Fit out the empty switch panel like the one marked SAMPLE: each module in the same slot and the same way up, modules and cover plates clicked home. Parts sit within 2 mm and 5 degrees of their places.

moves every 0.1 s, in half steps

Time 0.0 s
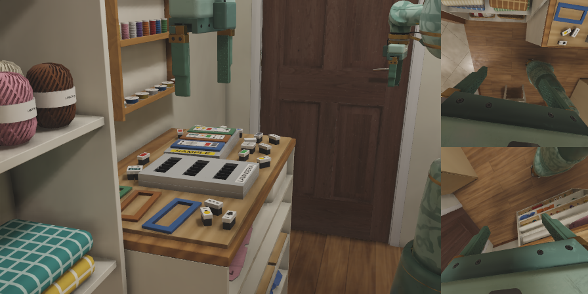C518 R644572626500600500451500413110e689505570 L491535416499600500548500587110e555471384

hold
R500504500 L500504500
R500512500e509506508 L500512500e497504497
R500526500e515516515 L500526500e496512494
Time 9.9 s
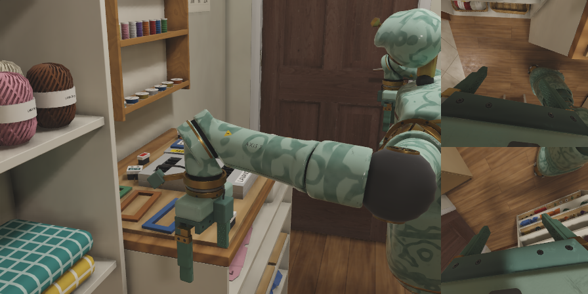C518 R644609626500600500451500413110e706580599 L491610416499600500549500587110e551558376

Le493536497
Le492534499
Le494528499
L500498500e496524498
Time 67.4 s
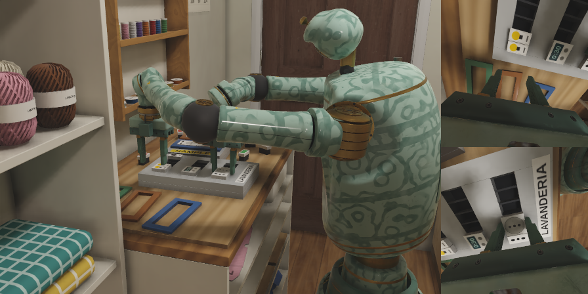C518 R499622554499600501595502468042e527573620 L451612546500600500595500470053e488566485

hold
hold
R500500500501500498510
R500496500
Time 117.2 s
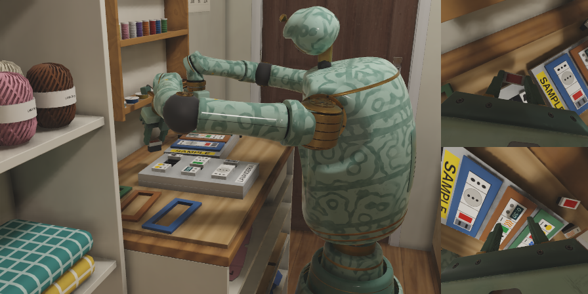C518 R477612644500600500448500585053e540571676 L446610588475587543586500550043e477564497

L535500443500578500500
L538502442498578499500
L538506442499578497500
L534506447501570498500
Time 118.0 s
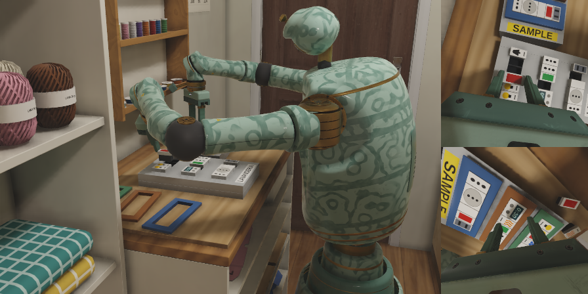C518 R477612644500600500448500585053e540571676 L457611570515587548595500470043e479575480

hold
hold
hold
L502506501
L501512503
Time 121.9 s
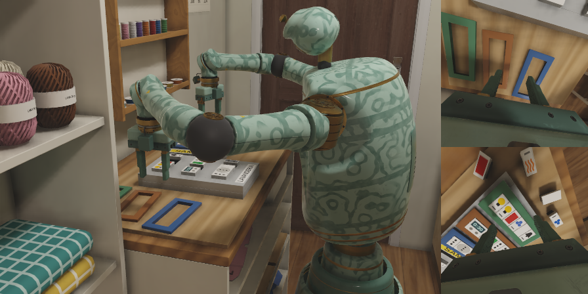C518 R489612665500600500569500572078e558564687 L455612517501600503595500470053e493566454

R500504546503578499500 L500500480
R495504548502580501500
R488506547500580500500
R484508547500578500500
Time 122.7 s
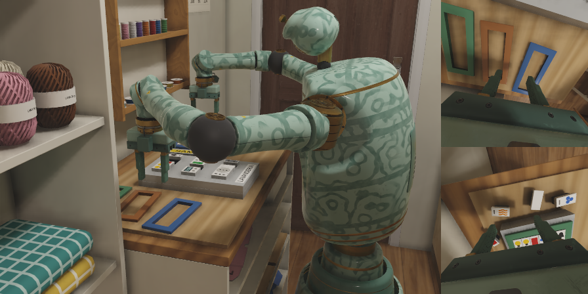C518 R483615685500600500595500468078e555561685 L455612514500600500595500470053e493566454

R487506525500542500500
R491502516500524500500
R497498507502510501500
hold
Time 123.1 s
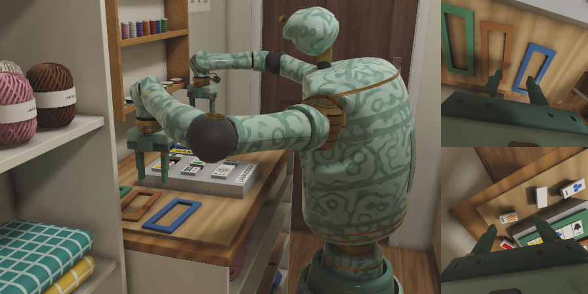C518 R481616689500600500585500448078e553561684 L455612514500600500595500470053e493566454

hold
hold
R498520499
R498538499
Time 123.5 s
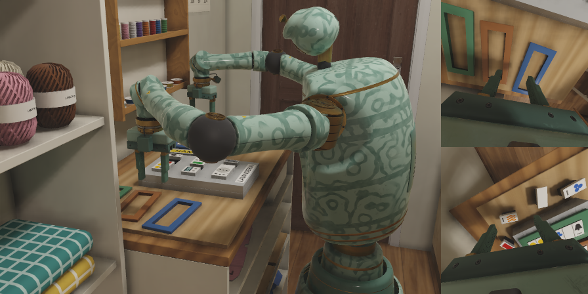C518 R481617689500600500585500448078e553562684 L455612514500600500595500470053e493566454

R498546499
R500538500
R500528500
R502516501500500500460
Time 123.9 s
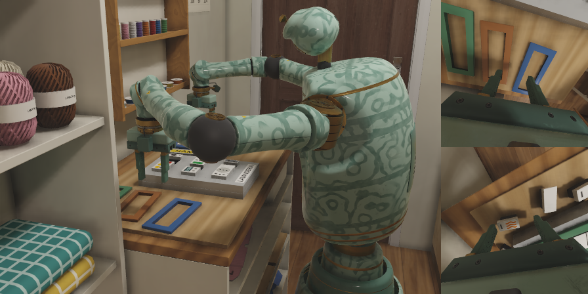C518 R480626689500600501585500448078e552566684 L455612514500600500595500470053e493566454

R501508498498500499460
R501502498499500502460
R502498501499500502460
R502496501500500500490
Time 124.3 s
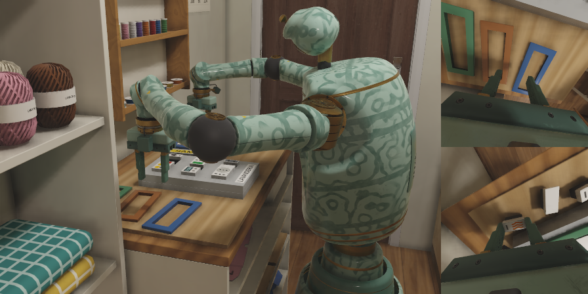C518 R480627689500600500585500448043e553566684 L455612514500600500595500470053e493566454

R500480500500500500490
R501460498500500500490
R503444499
R501440498500498500500
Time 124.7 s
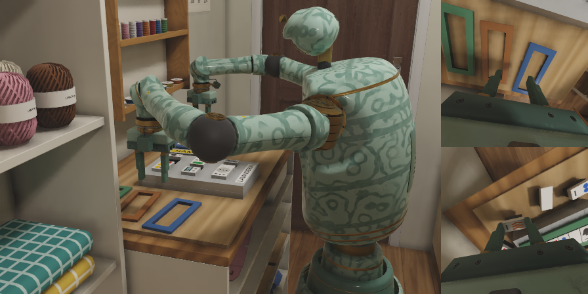C518 R480620689500600500585500448043e553563684 L455612514500600500595500470053e493566454

R499452487500490500500
R500466470500478500500
R502480446500458500500e495484496
R500486426500442500500
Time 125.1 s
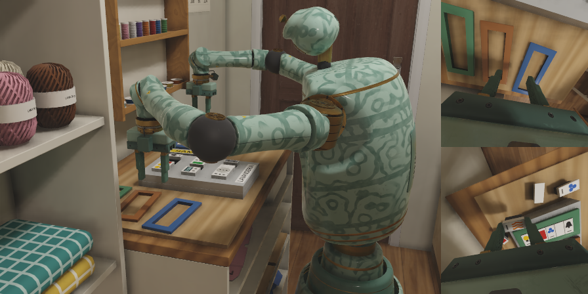C518 R480612683500600500593500463043e553560683 L455612514500600500595500470053e493566454

R500490410500432500500
R500492404500428500500
R503494403498426499500
R501494402498424499500
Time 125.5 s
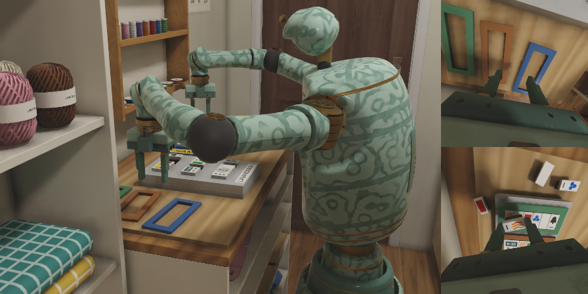C518 R480611663500600501599500514043e550559682 L455612514500600500595500470053e493566454

R500494400497424501500
R501494402499426502500
R501496402500426500500
R501496402498424499500
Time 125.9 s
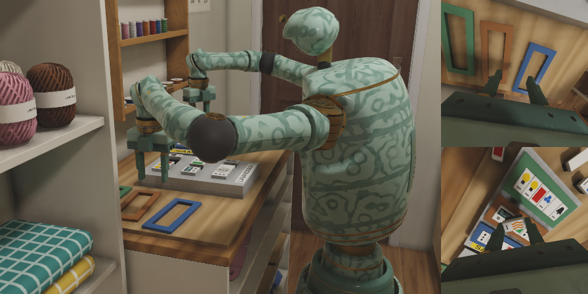C518 R480610642500600501577500564043e543561677 L455612514500600500595500470053e493566454

R501498402498424499500
R501498402497426501500
R501498402499426502500
R499500402499426502500
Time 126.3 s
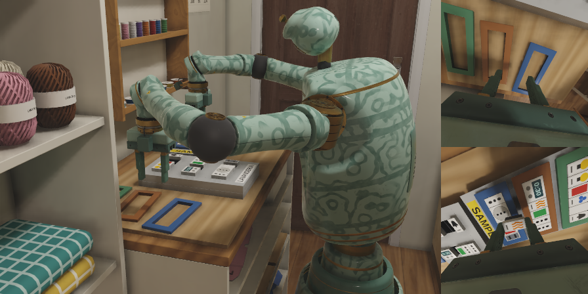C518 R479610622500600500531500595043e534563668 L455612514500600500595500470053e493566454

R498500403499426502500
R500502404498426499500
R501502402498424499500
R501502402497424501500
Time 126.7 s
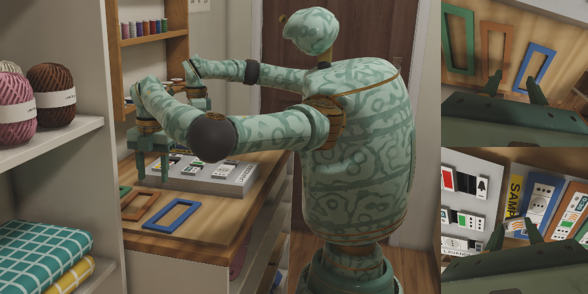C518 R479610601501600500477500597043e524567656 L455612514500600500595500470053e493566454

R499502402499426502500
R501502402499426502500
R501504402499424502500
R500504404497426501500
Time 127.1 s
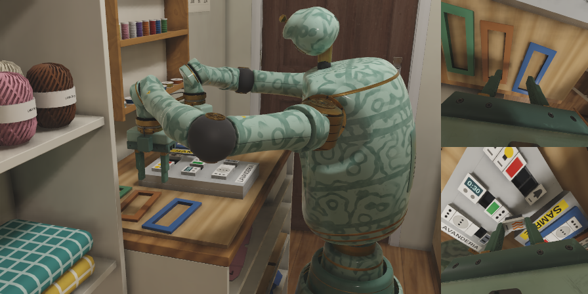C518 R479611580500600501429500570043e517572639 L455612514500600500595500470053e493566454

R500504415497434501500
R501504426499444502500
R501502448499460502500
R500500470499476502500
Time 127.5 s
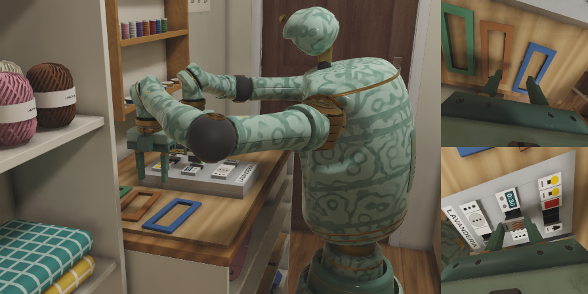C518 R478612565500600501407500536043e514576625 L455612514500600500595500470053e493566454

R501500487
hold
R500498500500500500500
hold
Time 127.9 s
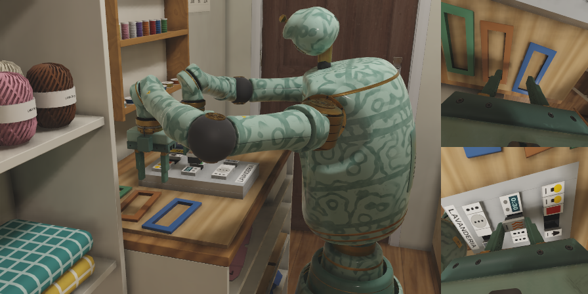C518 R478612563500600500405500532043e514576623 L455612514500600500595500470053e493566454

hold
R502508501
R503518503502500501500
R501520503
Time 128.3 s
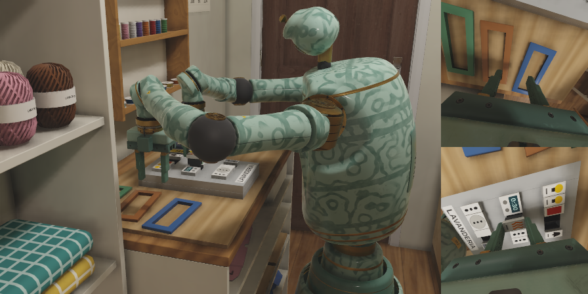C518 R478613563500600500405500531043e514578623 L455612514500600500595500470053e493566454

R502518501
R502516501
R502516501
R500520500
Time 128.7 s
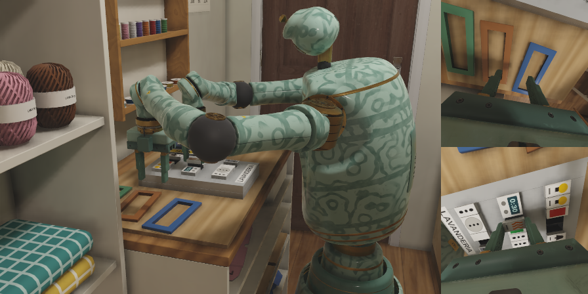C518 R478618564500600501405499531043e514581623 L455612514500600500595500470053e493566454

R501526498
R503528499
R503532499
R500530500500500500500
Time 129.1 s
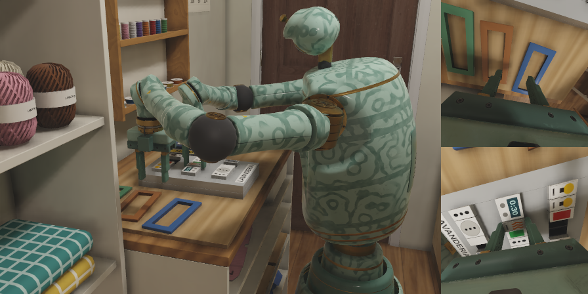C518 R478621564499600501405499531043e515584623 L455612514500600500595500470053e493566454

R500532500
hold
R500524500
R500514500
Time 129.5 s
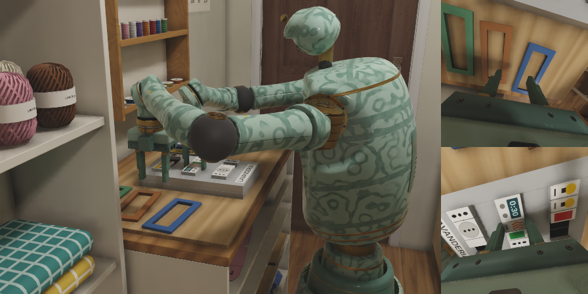C518 R478622563499600501405498531043e515584623 L456612514500600500595500470053e493566454

R500502500
R500500500
hold
hold
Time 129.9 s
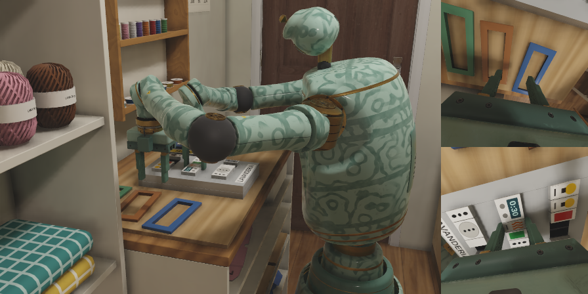C518 R478622563499600501405498531043e515584624 L455612514500600500595500470053e493566454

hold
R500498500500500500510
R500496500
R500484500
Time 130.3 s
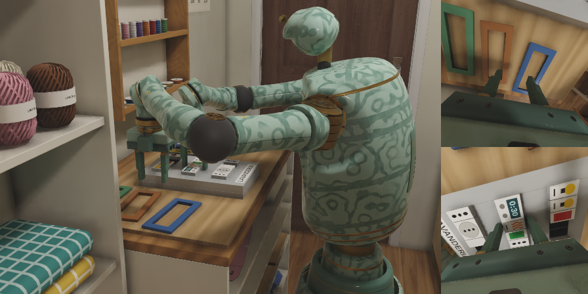C518 R478622563499600501405498531053e515584624 L455612514500600500595500470053e493566454

R503472503501502498500
R505472518501508498500
R507480540500516500500
R513486571500530500500
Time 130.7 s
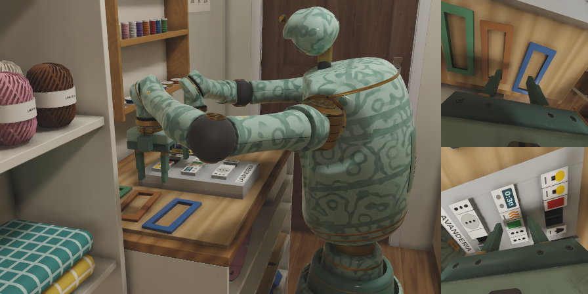C518 R479617569499600501408498539053e515579628 L455612514500600500595500470053e493566454

R517488597500540500500
R520488614500548500500
R523492623501552498500
R525492629499554497500
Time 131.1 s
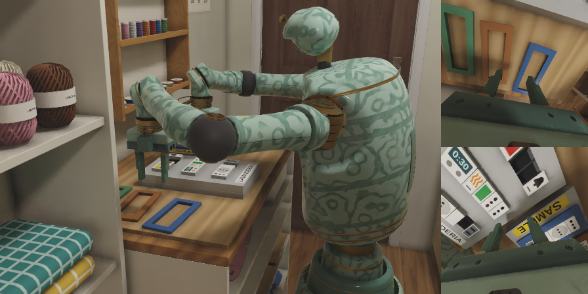C518 R483615590499600501424498565053e521575649 L455612514500600500595500470053e493566454

R525494629499554497500
R522494630501554498500
R523496628501554498500
R523498628501556498500
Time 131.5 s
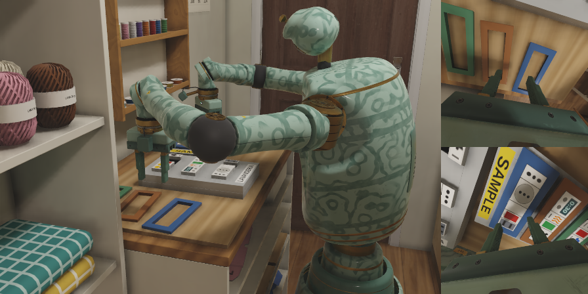C518 R488614620500600500459500591053e535572670 L455612514500600500595500470053e493566454

R523500628501556498500
R521500627501554498500
R521502627503554499500
R523502628502554501500
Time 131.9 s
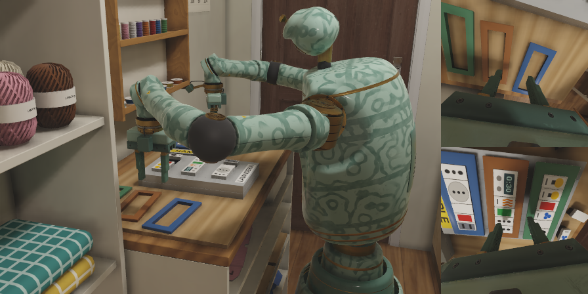C518 R493614647500600500498500600053e551571684 L455612514500600500595500470053e493566454

R523504628502554501500
R521504627500554500500
R520506624501552498500
R519506613501548498500
